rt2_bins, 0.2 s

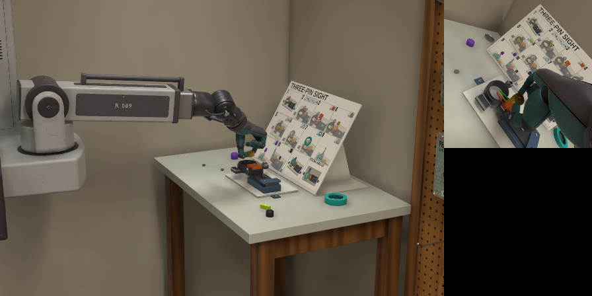R 665 79 88, 11 3 -99, 89 44 11, 4, tips 17 30 104, 18 64 105, 7 32 69, -8 29 64, -17 31 57. Base. Camera -84 -1946 733, 30 91 -28, 95 -31 0

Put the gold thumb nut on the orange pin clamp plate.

0 133 120 126 127 142 88 255 128 128 128 128 128 128 128 128 128 128 128 128 128 128 128 128 128 128
